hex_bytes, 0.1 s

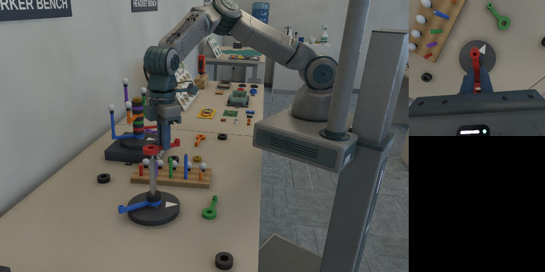R -99 362 830, 1 100 0, 55 0 -83, 11. Base. Camera 563, 1 37 93, 100 -3 0

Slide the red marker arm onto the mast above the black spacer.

8087FE84A800800800FFF800800800
